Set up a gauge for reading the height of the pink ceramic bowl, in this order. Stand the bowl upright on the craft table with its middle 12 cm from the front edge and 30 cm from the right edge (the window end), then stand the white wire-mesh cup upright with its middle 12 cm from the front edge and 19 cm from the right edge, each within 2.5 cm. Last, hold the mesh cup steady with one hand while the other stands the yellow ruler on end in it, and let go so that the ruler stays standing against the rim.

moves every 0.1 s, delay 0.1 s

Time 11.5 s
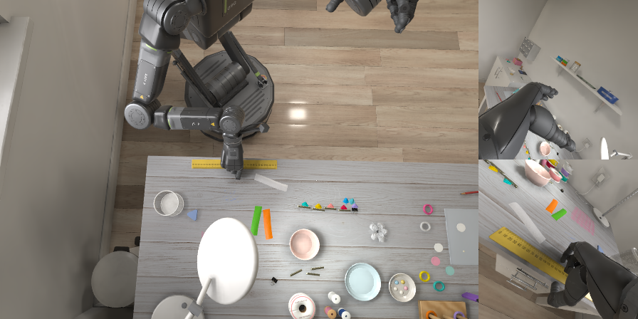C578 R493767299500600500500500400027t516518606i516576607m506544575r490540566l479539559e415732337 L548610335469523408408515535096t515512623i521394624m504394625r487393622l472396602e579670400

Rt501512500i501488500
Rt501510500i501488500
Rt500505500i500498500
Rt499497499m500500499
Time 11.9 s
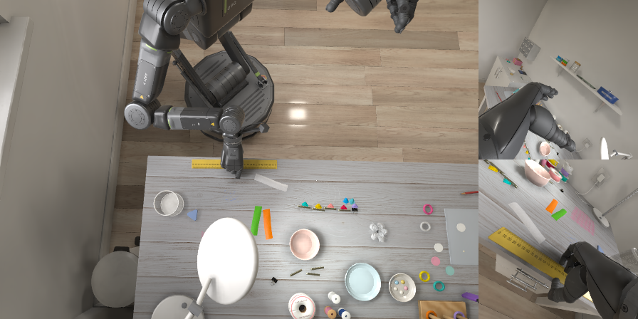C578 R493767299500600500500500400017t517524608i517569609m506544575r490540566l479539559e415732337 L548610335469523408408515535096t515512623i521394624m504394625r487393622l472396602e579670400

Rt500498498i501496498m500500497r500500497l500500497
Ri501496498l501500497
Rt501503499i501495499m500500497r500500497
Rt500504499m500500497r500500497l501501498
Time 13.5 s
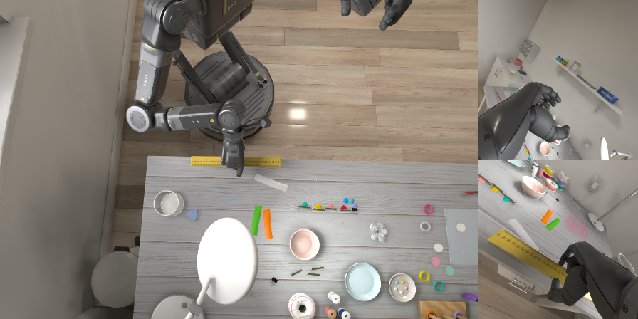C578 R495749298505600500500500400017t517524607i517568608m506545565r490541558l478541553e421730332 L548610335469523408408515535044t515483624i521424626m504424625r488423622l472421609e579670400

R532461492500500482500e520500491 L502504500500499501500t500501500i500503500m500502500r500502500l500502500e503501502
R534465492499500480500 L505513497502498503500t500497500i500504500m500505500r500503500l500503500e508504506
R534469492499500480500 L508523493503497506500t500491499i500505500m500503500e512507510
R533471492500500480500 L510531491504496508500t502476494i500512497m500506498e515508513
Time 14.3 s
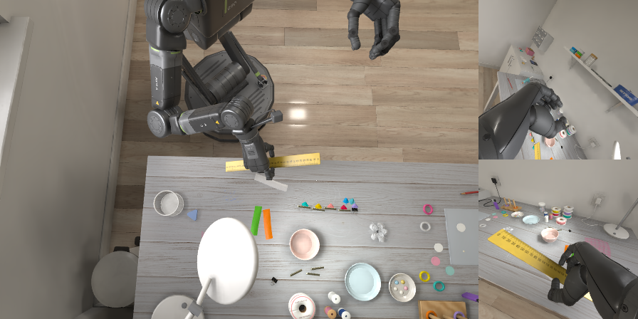C578 R524723292556583500500500400017t517524607i517568608m506545564r490542558l478541553e436733331 L554631327474525407404496526031t515475624i521429625m504428625r488427622l472425609e589674409

R523485494500500479500 L508547482507493510500e503507504
R523486495499500480500 L505546481507493509500e496516496
R523488495499500480500 L502547480507493509500e490521491
R523488495499500480500 L501548479507493509500e488522489
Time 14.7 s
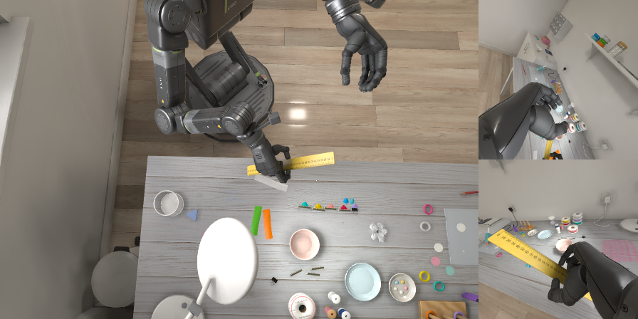C578 R535717289577563501501500400017t517524607i517568608m506545564r490542558l478541553e441738336 L557651319479531407403480515036t515478624i521428626m504428625r488427622l472425609e588680409

R521488495500500482500 L500545480507493508500e487518489
R518490497500500485500 L500544480507493508500
R515490498499500488500 L499536479505494507500
R511493499499500490500 L498530478504496505500
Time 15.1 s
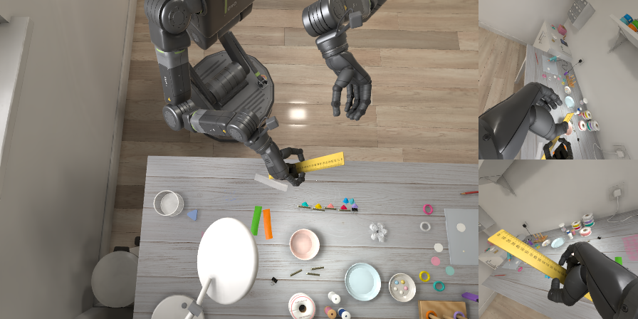C578 R544712287590543501501500400017t517524607i517568608m506545564r490542558l478541553e446742340 L558671309484537409405467503036t515478624i521428626m504428625r488427622l472425609e582687404

R507495499500501494500 L497520481502498502500
R503497500500501497500 L498512484501499501500
L498505490
L499501496
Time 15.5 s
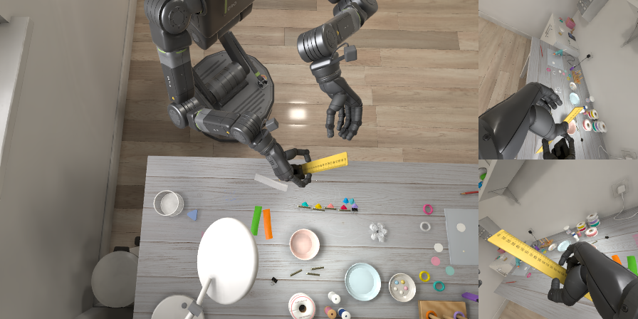C578 R546711286593536500500500400017t517524607i517568608m506545564r490542558l478541553e448743342 L557679301486540409407464499036t515478624i521428626m504428625r488427622l472425609e577689400

hold
hold
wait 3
L501498503
L501497503
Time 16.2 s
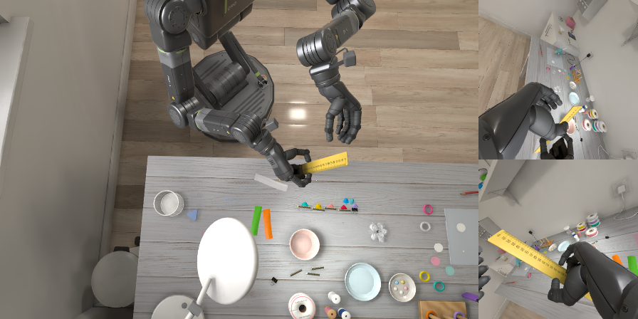C578 R546711286593536500500500400017t517524607i517568608m506545564r490542558l478541553e448743342 L557679300486540409407464499036t515478624i521428626m504428625r488427622l472425609e577689400

hold
hold
hold
Rt501502499r500501500 L499503493500500501500e500492498
L498508484500500502500t500496500i500504500m500502500r500503500l500502500e498487496
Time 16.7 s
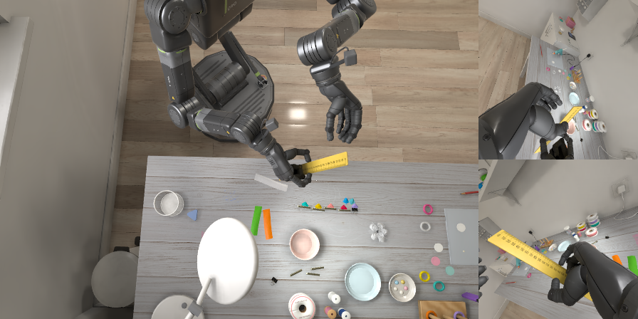C578 R546711286593536500500500400017t517524607i517568608m506545564r490542558l478541553e448743342 L557679300485540409407464499036t515478624i521428626m504428625r488427622l472425609e577688400

L498510478499500503500i500503500m500501500r500505500l500504500e495486494
L498511477499500503500t500491499i500505499m500502500r500507500l500506500e493487492
L499509481500500502500t500496500i500505500m500504500r500504500l500504500e494487493
L499506487500500502500t500496500i500506500m500505500r500504500l500505500e495487494
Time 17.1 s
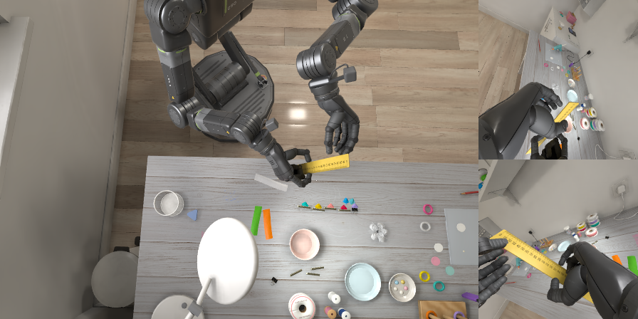C578 R546711286593536500500500400018t518524607i517568608m506545564r490542558l478541553e448743342 L556684290484539409408461499027t515473624i521432625m504430625r488433622l472430609e575683397

L500501494m500505500r500503500e497491497
Lt500501500i500501500m499500500
Lt500493498i500504498m500501499
Lt500499500i500503500m500502500r500502500l500503500
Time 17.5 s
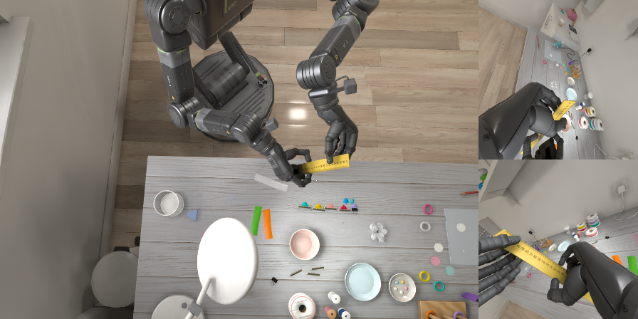C578 R546711286593536500500500400018t518524607i517568608m506545564r490542558l478541553e448743342 L556685287484538409409459499021t515471624i521436626m504434625r488436622l472434609e575680397

Lt500497500i500504500m500504500r500505500l500505500
Lt500499501m500504501r500505500l500505500
Li500505500m500504500r500505500l500506500
Lt500497500i500505500m500505500r500505500l500506500
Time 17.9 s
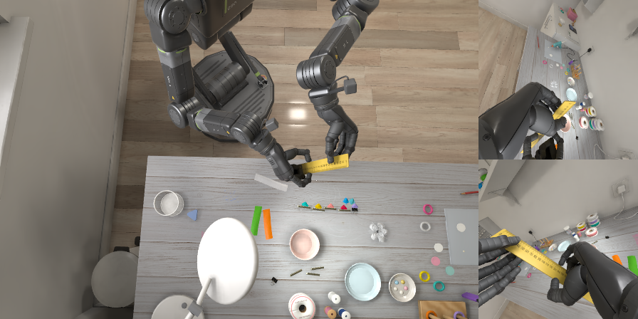C578 R546711286593536500500500400018t518524607i517568608m506545564r490542558l478541553e448743342 L556685287484538409409459499013t515467624i521441625m504438625r488441622l472439609e575680397

Lt500496500i500505500m500505500r500505500l500506500
Lt500496500i500505500m500505500r500505500l500506500
Lt500496500i500505500m500505500r500505500
Lt500496500m500505500
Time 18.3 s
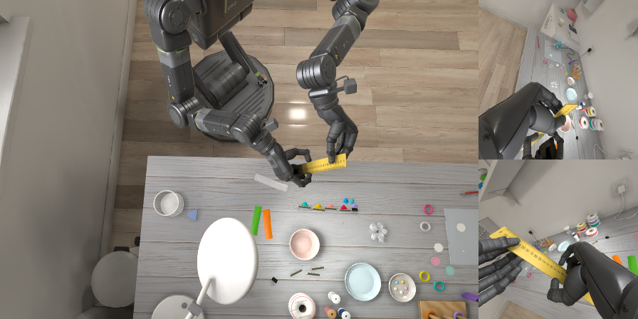C578 R546711286593536500500500400018t518524607i517568608m506545564r490542558l478541553e448743342 L556685287484538409409459499003t515464624i521446626m504444625r487446622l472446610e575680397

Lt500501500m500505500r500500499
Rt498502499 Lt500493497i500504498m500501499r500502499l501503500
Lt501485495i499507497m500501498r500503499
Lt502478492i499509496m501502498r501503499
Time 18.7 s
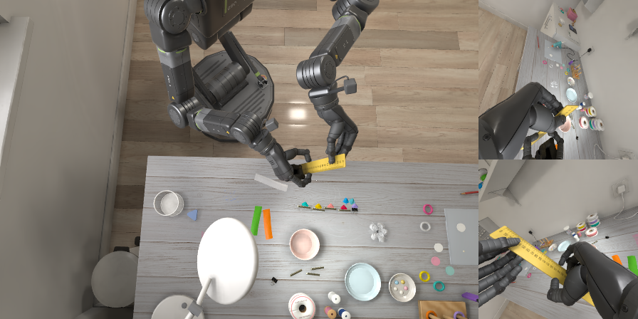C578 R546711286593536500500500400017t518524607i517568608m506545564r490542558l478541553e447743342 L556685288484538409409459499000t515463624i521449625m504447625r487447622l472449610e575680397

Lt502480493i499510496r501504498
Li499511495m500504498
Li499512495
Lm500504498
hold
R500499502t499501500i500497499
Rt501500500i500499500
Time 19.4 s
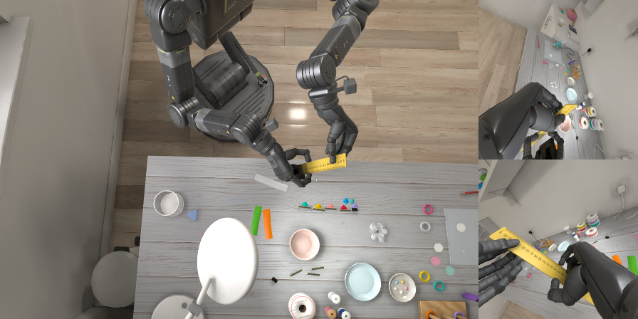C578 R546711286593536500500500400017t518524607i517568608m506545564r490542558l478541553e447743342 L556685288484538409409460499000t515461624i521449625m504447624r487447622l473450609e575680397

Rt500499500i500501500
Rt500498500i500502500
Rt500497500i500503500
Rt500496500i500504500
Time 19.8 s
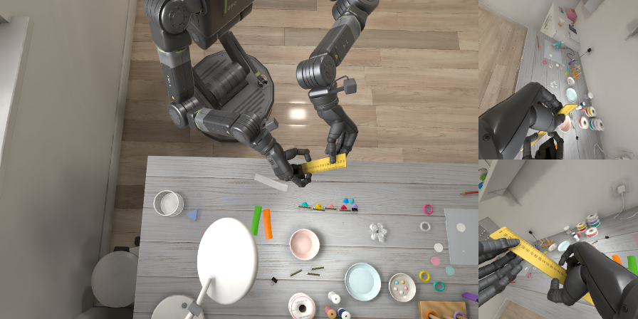C578 R546711286593536500500500400019t518522607i517569608m506545564r490542558l478541553e447743342 L556685287484538409409459499000t515461624i521448625m504447624r487448622l473450609e575680397

Rt498494500i499507500m500499504r500499502l500500502
Ri499506499m500500506r500499505
Rt499498499m500499507r500499504l501497503
Rm500500506r500500504l501498503
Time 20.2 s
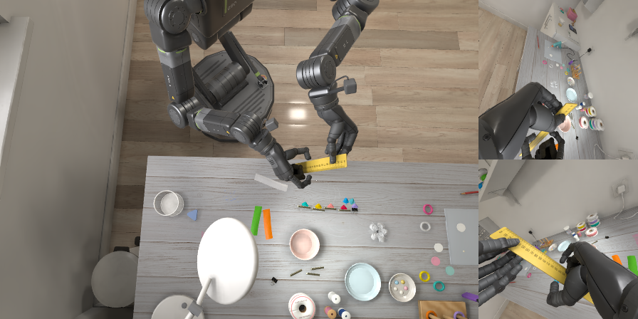C578 R546711286593536500500500400029t516516607i516576608m506544569r490541561l478541554e447743342 L556685287484538409409459499000t515461624i521448626m504448624r488448621l473450609e575680397

R495496501t499498501i499503501r500500502l501499503 L503501501
R486493501r500500502l500500502 L510503501e507494504
R480495495499501502500m500500501r500500502l500500502 L516506501499502499500m500502499
R481501485499503504500 L521507500497504497500
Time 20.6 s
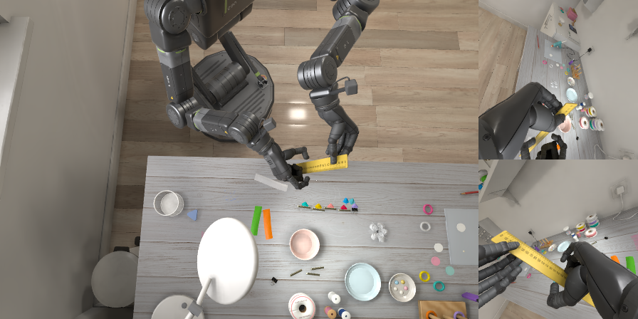C578 R543709286593536500500500400031t515515608i516579609m506544574r490541564l479539558e444743341 L559686287484538409409460500000t515461624i521448626m504448624r488448621l473450609e577679398

R488510474499505506500l500500502 L518508499495508496500
R497520466498506507500r500499501 L510504497494512494500
R502526462498507508500t500495508i500506509 L503502496493514493500
R502526461498507509500t500491513i499511516 L501500496492514492500
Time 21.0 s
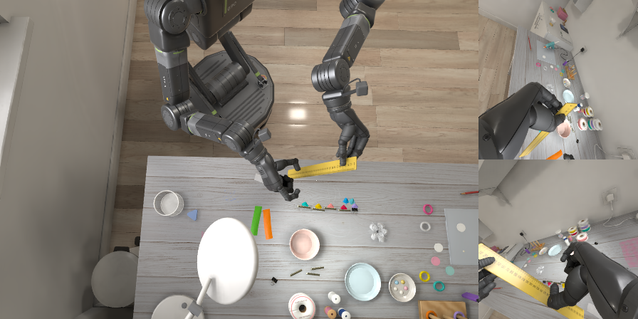C578 R539716273590544493493497400032t515514608i516579609m506544574r490541566l478539560e444741338 L564689286474534409407467514000t516461624i521448626m504447624r488448621l473450609e582684404

R500525459500507510500t501485515i500512515 L501500497491515492500
R497524458501506511500t501483509i500514507e509485482 L501500497491515492500
R494522458502505512500t502483502i501511501 L501500497492513493500
R490520457503504513500t500490499i500511498 L501500497494511494500
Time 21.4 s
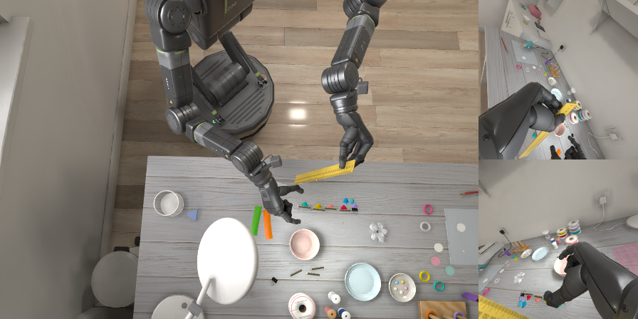C578 R538728255581557486485496401059t516496624i515597625m506544574r490540566l478539560e448735331 L564689284459527413409481537000t516461624i521448626m504447624r488449621l473450609e586687408

R490520458504503512500t498494499 L501500498495509495500
R493520462504503511500i500504499 L500499499496506497500
R500521469504502509500 L500499500497504498500
R507521478503502507500
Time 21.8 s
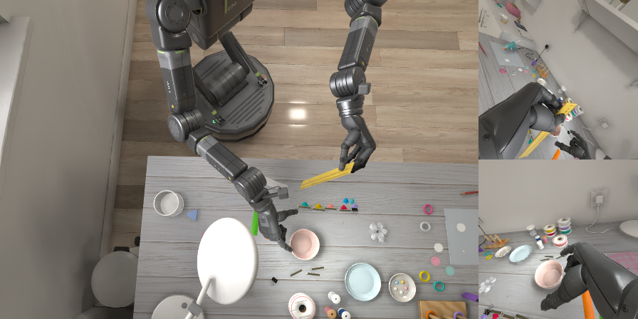C578 R535737237570570486481499402072t515488623i515606623m506544574r490540566l478539560e455726324 L563690282450524417413489549000t516461624i521448626m504447624r488449621l473450609e587688409

R512518487501501504500
R513514494t501500500
R509508498
hold
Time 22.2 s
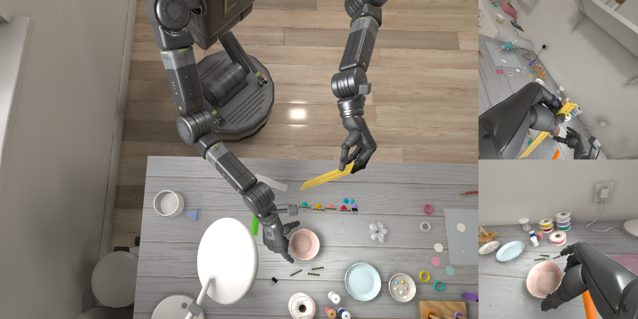C578 R539745232566574487481500402071t515488623i515606624m506544574r490540566l478539560e461723322 L564690282450524417414490550000t516461624i521448626m504447624r488449621l473450609e587688409

hold
R500498501
hold
Lt502482493i499513495m500501500
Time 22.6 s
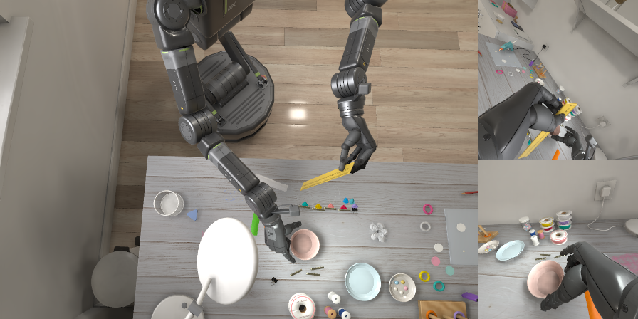C578 R540746232566574487481500402072t515488623i515606624m506544574r490540566l478539560e462723323 L563690282450524417414490549000t516461624i521448626m504447624r488449621l473450609e587688409

hold
Rt500498499i500502499m500500502
Rt500491496i502510495m499507517r500500507l501500502
Rt498484492i504516491m498534538r498513533l500502521
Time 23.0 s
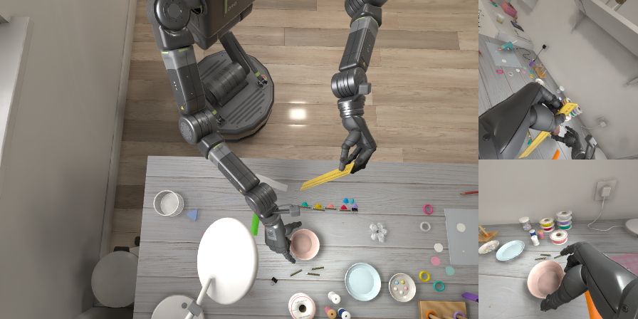C578 R540746232566574487481500402075t516486622i515608622m506544578r490540567l478539560e462723323 L563690282450524417414490549000t516461624i523448626m504447625r488448621l473450609e587688409

Rt498481487i505520486m498564536r496554548l496529543
Rt499484487i504512490m499576517r495585532l491570534
Rt499491491i502509492m500553499r499572509l489581505
Rt501496495m500525494r502539492l494556485
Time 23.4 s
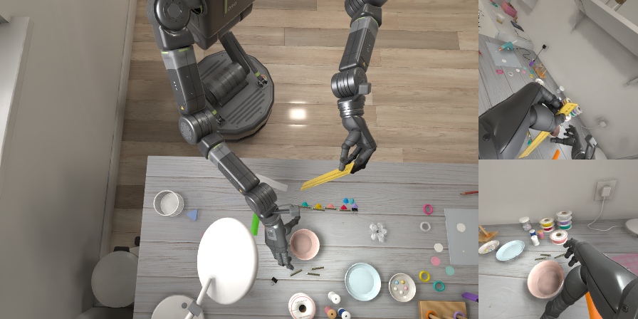C578 R540746232566574487481500402096t514465608i521627609m504620613r485615613l471600603e462723323 L563690282450524417414490549000t516461624i523448626m504447625r488448621l473450609e587688409

Rm500511495r502515492l500522485
Rt501500500i500499501m500503500r501504499l502504497
R504502500t501506506i500493506m500498504r500499503l503498502 Li497514494
R509508499t500511509i500490508m500491508r500497504l502496504
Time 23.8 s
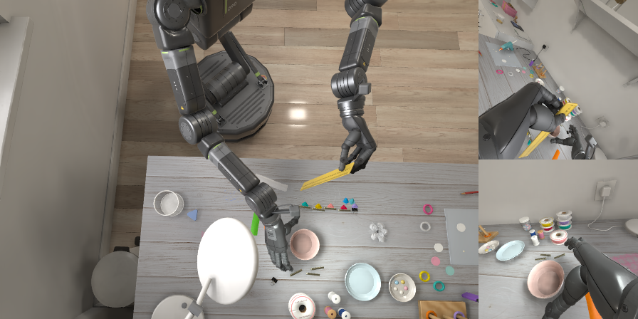C578 R540746231566574487481500402096t515465608i521627609m504628611r488627608l471620589e462723322 L563690282450524417414490549000t516461624i523448626m504447625r488448621l473450609e587688409

R516515499t500504504i500499501m500499500r500496503l501499502
R519519498t500498499i500499501m500499501r500497502
R519518497500501500500t500501501i500496504m500495504r500494504l500496504
R518517497t500507505i500494505m500494505r500494504l500495505
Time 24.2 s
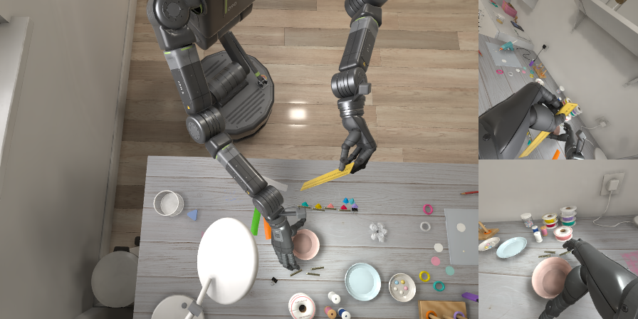C578 R547754230566574487480500402096t515469612i521623614m504623615r488622612l472617592e470720323 L564690282450524417414490549000t516461624i523448626m504447625r488449621l473450609e587688409

R515513499t500511507i500489507m500490507r500490507l500495505
R510509500t500510506m500494504r500496503l500495504
R506505500t500507504i500494504m500495504r500496503l500496503
R502501501t500501501i500499501m500499500r500498501
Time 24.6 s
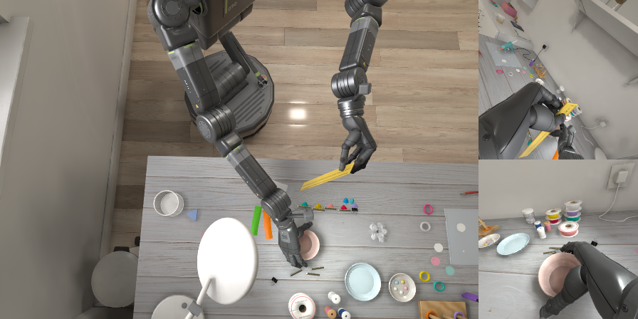C578 R552759229566574487480500402096t515481620i521612621m504614621r488614617l472609599e477716323 L564690282450524417414490549000t516461624i523448626m504447625r488449621l473450609e587688409

Rt500494496i501499501m500498501r500499500
Rt500498498i501498501m500497501r500497502l500500499
Rt500506503i500492504m500491504r500492503l500496503
Rt500510505i500487504m500488503r500489503l500492505
